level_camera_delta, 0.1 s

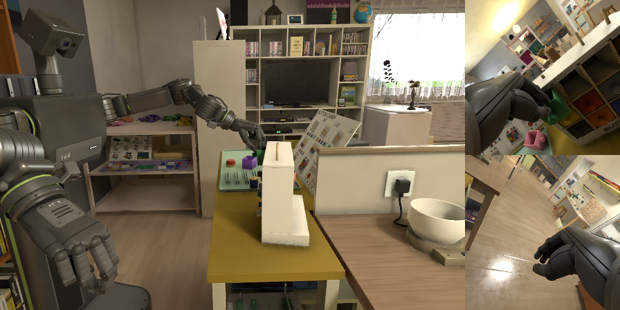R -177 247 290, 13 99 -6, 91 -14 -40, 6, tips 12 30 104, 20 49 106, 6 49 105, -8 34 55, -18 33 50. L 75 219 835, 37 93 -6, -92 38 10, 0, tips 12 -33 105, 20 -44 106, 6 -45 105, -8 -36 47, -18 -35 43. Base. Camera 1200, -1 27 96, 100 2 0

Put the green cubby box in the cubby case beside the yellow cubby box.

R500500500500500500501t500500500m501500500l500500500 L508499498500503484500t500496499i500502499m500502499r500500500l500500501 B500500500
